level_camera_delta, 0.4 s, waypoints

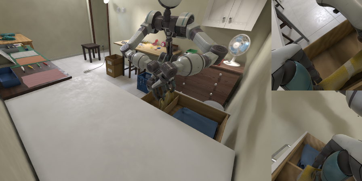R 329 562 883, 28 93 -24, 70 -37 -61, 5, tips 23 51 151, 30 76 154, 5 77 155. L 223 558 754, 28 93 -25, 70 -37 -61, 5, tips 22 -37 153, 28 -62 154, 5 -62 155. Base. Camera 736, 3 55 83, 100 -5 0

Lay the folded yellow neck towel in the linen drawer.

R474582525514500516495t501519492i500486495m501491497 L472581522514500517495t502473492i501518492m502510494 B500500500
